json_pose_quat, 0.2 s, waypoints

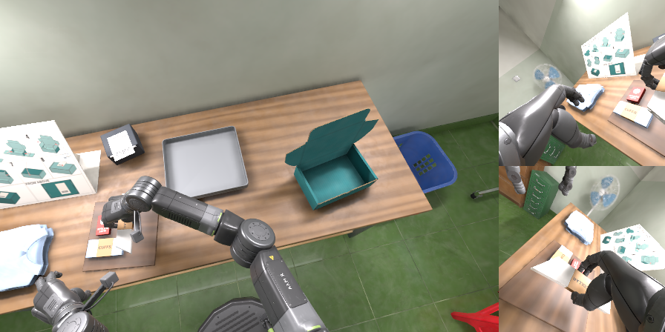R 601 90 116, 5 13 -99, 35 93 14, 38, tips 15 21 124, 24 74 125, 7 74 125, -10 43 56, -22 41 51. L 469 233 193, 31 20 -93, -75 -55 -37, 70, tips 15 -4 125, 23 -89 125, 6 -89 125, -10 -40 66, -21 -39 59. Base. Camera 241 -187 910, 40 -18 -90, -46 -89 -3
{"right": {"position": [0.601, 0.090, 0.116], "rotation": [0.013, 0.180, 0.981, 0.067], "gripper": 0.038, "thumb": [0.015, 0.021, 0.124], "index": [0.024, 0.074, 0.125], "middle": [0.007, 0.074, 0.125], "ring": [-0.010, 0.043, 0.056], "little": [-0.022, 0.041, 0.051]}, "left": {"position": [0.469, 0.233, 0.193], "rotation": [0.163, -0.877, 0.443, -0.092], "gripper": 0.070, "thumb": [0.015, -0.004, 0.125], "index": [0.023, -0.089, 0.125], "middle": [0.006, -0.089, 0.125], "ring": [-0.010, -0.040, 0.066], "little": [-0.021, -0.039, 0.059]}, "base": [0.000, 0.000, 0.000]}

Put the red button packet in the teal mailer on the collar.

{"right": {"position": [0.596, 0.080, 0.118], "rotation": [0.015, 0.193, 0.979, 0.071], "gripper": 0.023, "thumb": [0.016, 0.030, 0.123], "index": [0.023, 0.069, 0.124], "middle": [0.006, 0.069, 0.124], "little": [-0.021, 0.041, 0.051]}, "left": {"position": [0.471, 0.232, 0.192], "rotation": [0.161, -0.879, 0.440, -0.090], "ring": [-0.010, -0.041, 0.066]}}
